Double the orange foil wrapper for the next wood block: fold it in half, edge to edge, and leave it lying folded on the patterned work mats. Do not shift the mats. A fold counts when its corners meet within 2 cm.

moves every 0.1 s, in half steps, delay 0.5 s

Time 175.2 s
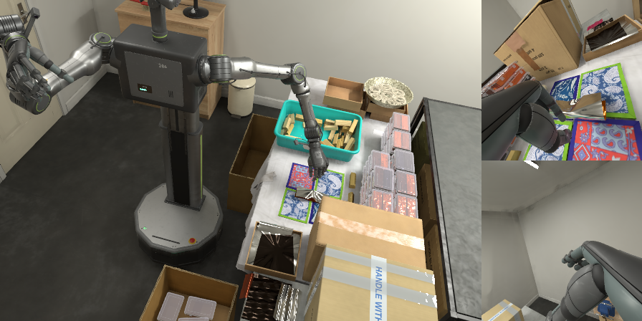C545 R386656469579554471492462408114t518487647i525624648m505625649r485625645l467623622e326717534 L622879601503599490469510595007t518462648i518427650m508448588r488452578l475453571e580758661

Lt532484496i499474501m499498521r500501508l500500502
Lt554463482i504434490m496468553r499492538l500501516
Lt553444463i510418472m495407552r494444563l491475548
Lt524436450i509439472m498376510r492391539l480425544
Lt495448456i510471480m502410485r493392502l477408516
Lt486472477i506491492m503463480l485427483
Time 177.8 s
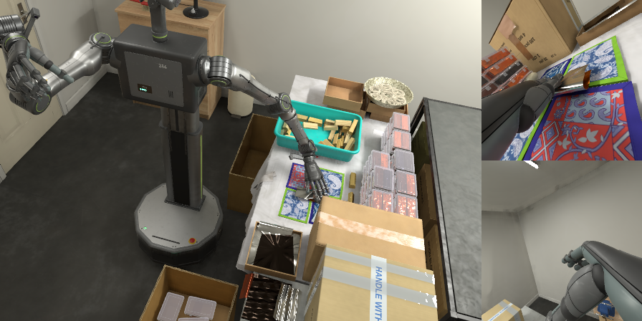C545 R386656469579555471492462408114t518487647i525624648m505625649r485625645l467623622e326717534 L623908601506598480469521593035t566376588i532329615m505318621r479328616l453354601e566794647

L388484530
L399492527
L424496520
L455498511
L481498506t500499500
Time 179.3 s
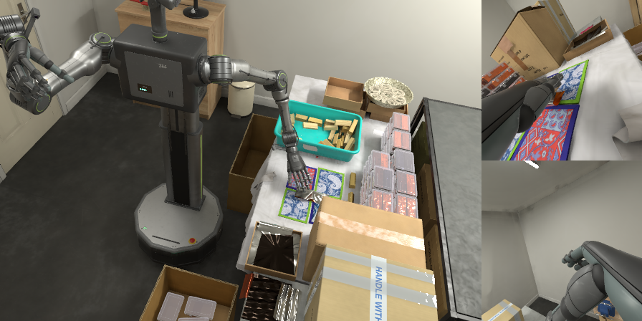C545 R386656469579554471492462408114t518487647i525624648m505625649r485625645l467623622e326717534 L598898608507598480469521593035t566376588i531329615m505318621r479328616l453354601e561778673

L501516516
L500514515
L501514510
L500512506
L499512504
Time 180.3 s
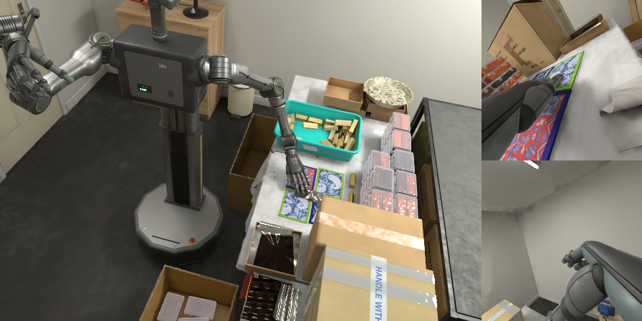C545 R386656469579554471492462408114t518487647i525624648m505625649r485625645l467623622e326717534 L598907612506598480469521593035t566376589i531329615m505318621r479328616l453354601e558786670

L501450502
L501418502
L498398501500500500500
L497388503502500501500
L497388503504500501500
L497404503505500503500
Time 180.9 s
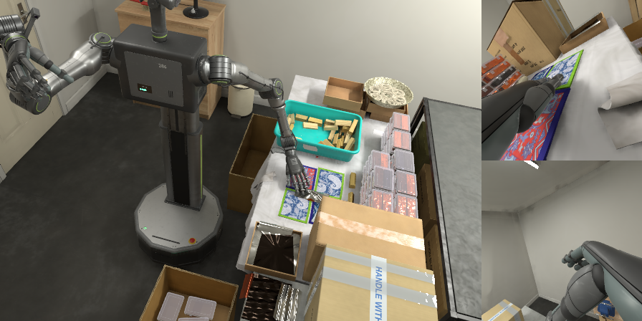C545 R386656469579554471492462408114t518487647i525624648m505625649r485625645l467623622e326717534 L598907612506598480469521593035t566376589i531329615m505318621r479328616l453354601e557787669

L496424501
L496454501
hold
hold
hold
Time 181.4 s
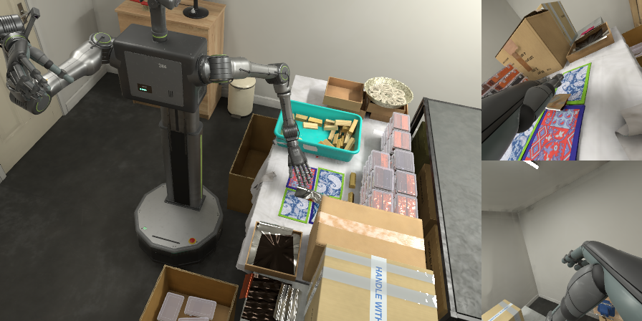C545 R386656469579554471492462408114t518487647i525624648m505625649r485625645l467623622e326717534 L598888612507598482469519593035t566376589i531329615m505318621r479328616l453354601e564767677

hold
hold
hold
hold
hold
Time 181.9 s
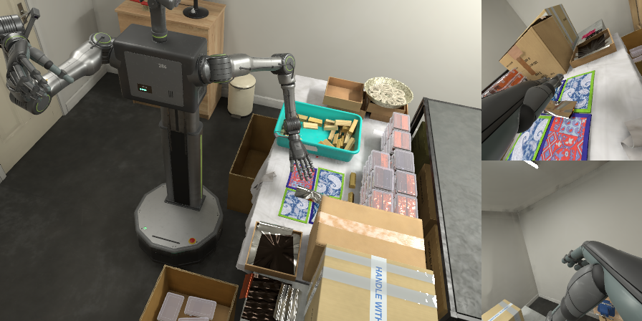C545 R386656469579554471492462408114t518487647i525624648m505625649r485625645l467623622e326717534 L598878612506599484468517593035t566376589i531329615m505318621r479328616l453354601e568756679

hold
hold
hold
hold
hold
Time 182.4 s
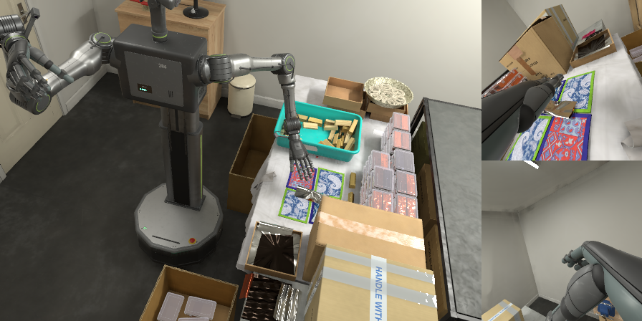C545 R386656469579554471492462408114t518487647i525624648m505625649r485625645l467623622e326717534 L598878612506598484469517593035t566376589i531329615m505318621r479328616l453354601e568756679

hold
hold
hold
hold
hold
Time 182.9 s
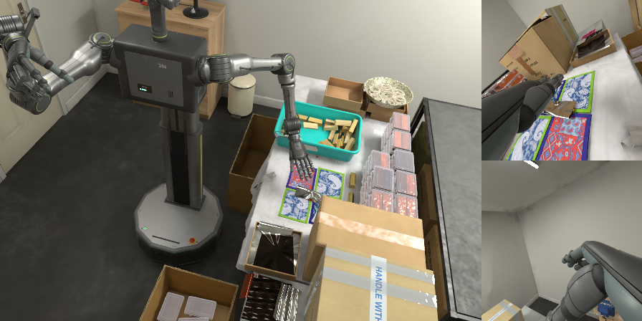C545 R386656469579554471492462408114t518487647i525624648m505625649r485625645l467623622e326717534 L598878612506598484469517593035t566376589i531329615m505318621r479328616l453354601e568756679

done
